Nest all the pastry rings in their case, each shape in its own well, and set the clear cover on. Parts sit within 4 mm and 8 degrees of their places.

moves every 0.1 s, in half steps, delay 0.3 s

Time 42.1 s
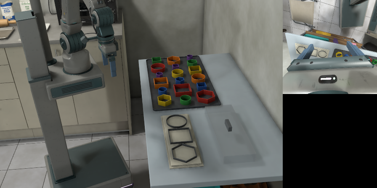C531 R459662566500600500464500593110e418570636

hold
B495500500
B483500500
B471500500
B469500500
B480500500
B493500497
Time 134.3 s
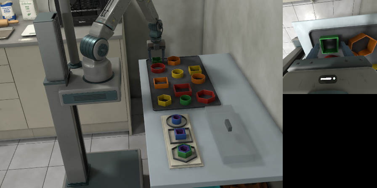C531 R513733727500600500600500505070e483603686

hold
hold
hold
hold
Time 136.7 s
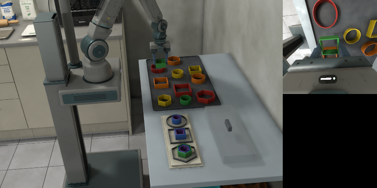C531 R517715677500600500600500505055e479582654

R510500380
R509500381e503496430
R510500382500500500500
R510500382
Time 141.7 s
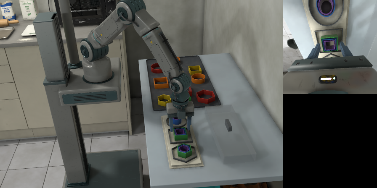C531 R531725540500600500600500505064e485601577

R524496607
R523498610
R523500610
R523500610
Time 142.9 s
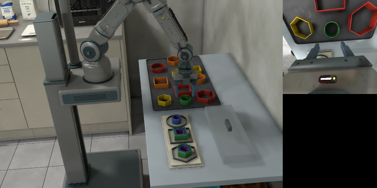C531 R543721601500600499600500504070e494590611

R501502502
hold
hold
R500520500
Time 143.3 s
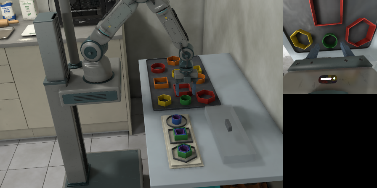C531 R545724608500600500600500504070e497592615

R500540500
R500548500
R500540500
R498522501
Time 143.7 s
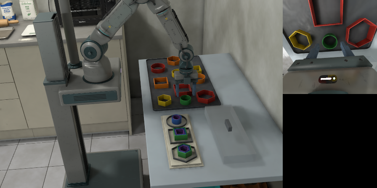C531 R545727608500600500600500505070e498593615

hold
R500500500
R499500498500500500483
hold
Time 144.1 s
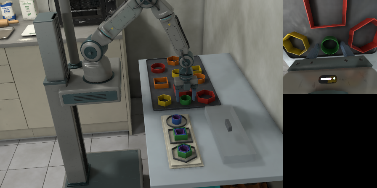C531 R545734608500600500600500505070e503598614

hold
hold
hold
R500500500500500500496
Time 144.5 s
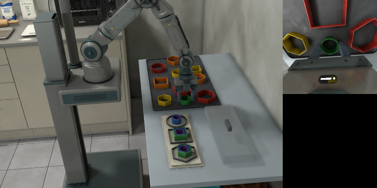C531 R545734608500600500600500504056e503598614

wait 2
R500480500
R500460500
R497442492
R494440480
R485448457
R476460436
R468474418e464484450
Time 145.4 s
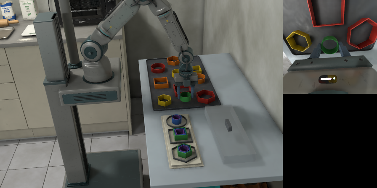C531 R545727608500600500600500505056e499594615

R464484404e466490443
R460494394
R462500393
R463506399
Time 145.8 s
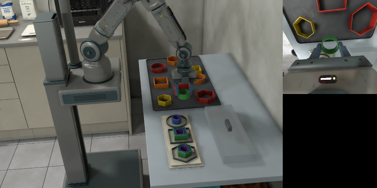C531 R541718596500600500600500505056e491588609

R466510407
R475514430
R484518458
R493514483
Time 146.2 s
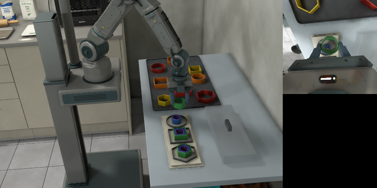C531 R533718575500600500600500504056e486589597

hold
hold
hold
hold
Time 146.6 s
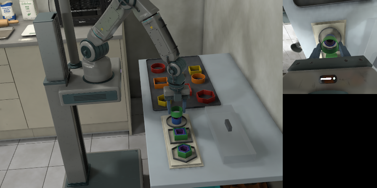C531 R529721564500600500600500505056e485591591

R500510500
R501522502
R501530502
R498530501
R497530499
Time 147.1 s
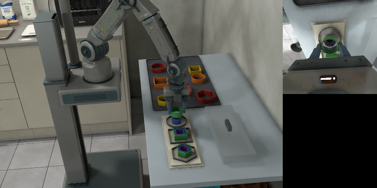C531 R529721564500600500600500505056e486591591

R500530500
R500524500
R500518500
hold
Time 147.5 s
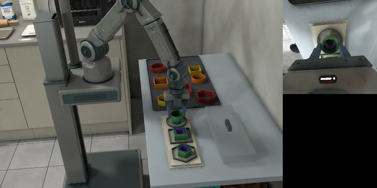C531 R529727565500600500600500505056e489595589

hold
hold
R500500500
hold
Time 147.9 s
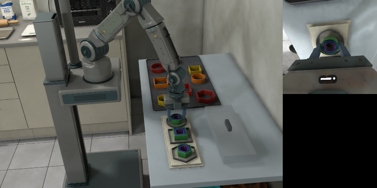C531 R529732565500600500600500505056e491597588

R500500500500500500510
R500500500500500500508
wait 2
R500490500
R500476500
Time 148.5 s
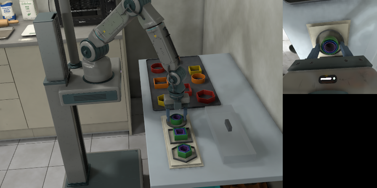C531 R529732565500600500600500504064e491597588

R498464508
R494460523
R489464548500498500516
R483474574
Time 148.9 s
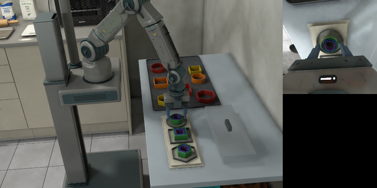C531 R529729565500600500600500504064e490596589

R480484591
R477492598
R475498602e493478551
R476500603
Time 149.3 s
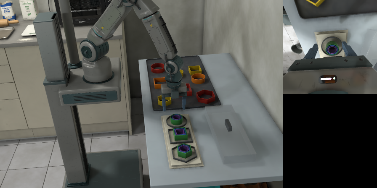C531 R527722576500600500600500505080e486589596

R477502598
R478506592
R482510573
R488514549
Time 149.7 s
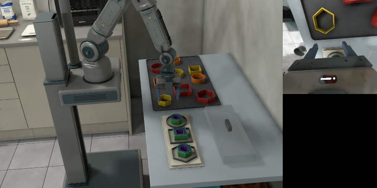C531 R522722596500600499600500505080e485584607

R494512526
hold
hold
R500500500
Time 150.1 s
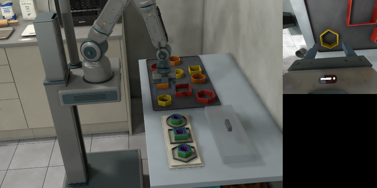C531 R518724609500600499600500505080e486583616

hold
R501504502
R500522500500502500500
R500540500
R500548500
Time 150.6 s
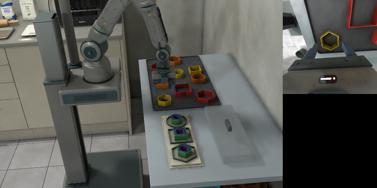C531 R518724610500600500600500505080e487584616

R500540500
R500522500
R500508500
hold
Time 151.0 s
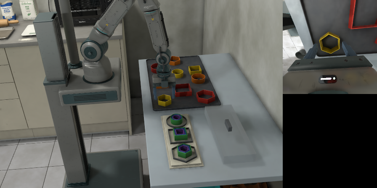C531 R518731610500600500600500504080e493588615

R499500498500500500483
hold
hold
hold
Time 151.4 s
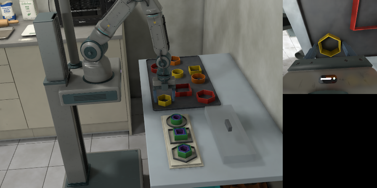C531 R518734610500600500600500504080e495590615

R501500502500500500497
hold
R500500500
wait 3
R500480500
R500458500
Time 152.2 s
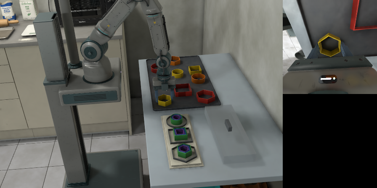C531 R518734610500600500600500504065e495590615

R500440493
R500436483
R504442463
R509450446
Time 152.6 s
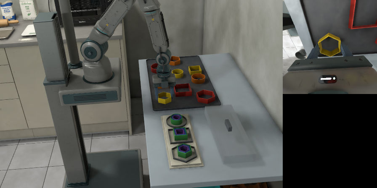C531 R518729610500600500600500504065e492588616

R511464423
R513478405e481500447
R512490393
R513496387
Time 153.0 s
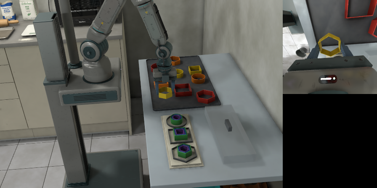C531 R519717602500600500600500504065e481581614

R515500386
R515500386
R514500385
R514500385
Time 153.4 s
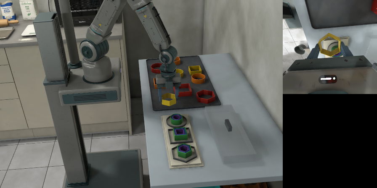C531 R522715580500600500600500504065e479582603

R514500385
R515500386
R515500386
R515500386e501544437
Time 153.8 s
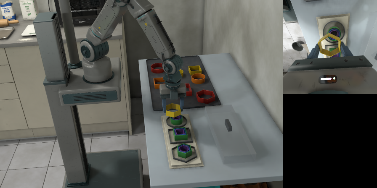C531 R525715557500600500600500504065e480588591

R515502386
R515504386
R514512392
R513518405
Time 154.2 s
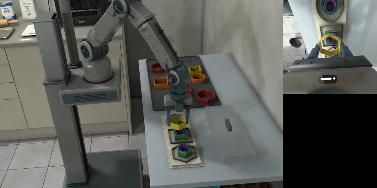C531 R529715534500600500600500504065e481596579

R507526432
R505526461
R502518484
hold
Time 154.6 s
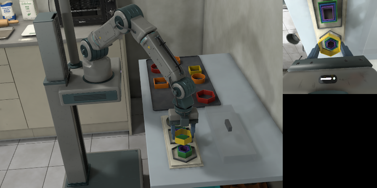C531 R531718513500600500600500504065e483608567

hold
hold
hold
R501512502
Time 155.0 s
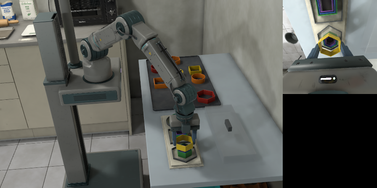C531 R532721509500600500600500504065e484613564

R503522501
R503530501
R500530500
R498530501
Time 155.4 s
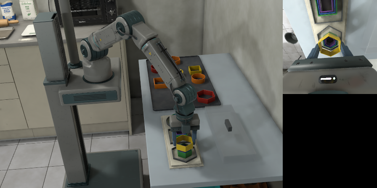C531 R532722510500600500600500504065e484613564

R500530500
R502524499
R500518500
hold
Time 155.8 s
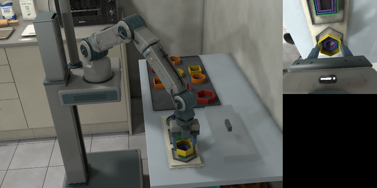C531 R532728510500600500600500504065e486616563

hold
hold
R500500500500500500509
hold
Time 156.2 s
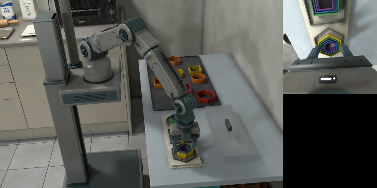C531 R532732509500600500600500504065e487619562

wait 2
R500496500
R500480500
R501462504
R503452519
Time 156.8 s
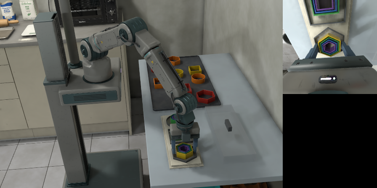C531 R532732509500600500600500504074e487619562

R507454539500500500506
R515464565
R519472589
R523484605e508454550
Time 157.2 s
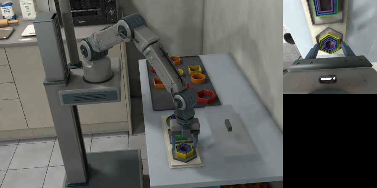C531 R532724512500600500600500504074e485612566

R525492611
R524498614
R525500616
R525500616
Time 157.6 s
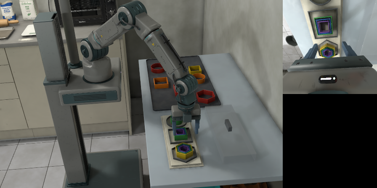C531 R536720527500600499600500504080e486605573

R524500614
R523500612
R524498614
R524500614
